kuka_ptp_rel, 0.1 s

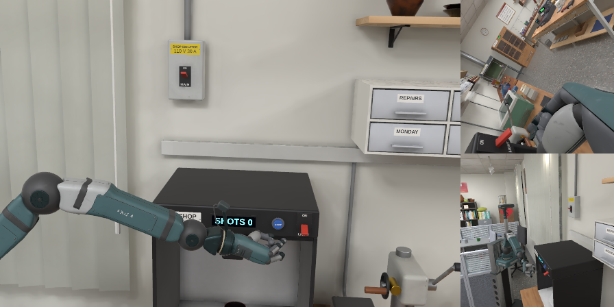R joints 34 35 79 -9 110, 737 -421 1320, 100 1 -1, 1 -91 -42, 0, tips 21 44 81, 17 48 124, 6 44 74. Torso joints 727. Camera -146 -1231 1814, 64 74 -22, 76 -65 2

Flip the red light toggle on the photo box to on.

PTP_REL {A1 -0.08, A2 0.13, A3 -0.14, A4 0.02, A5 0.08}
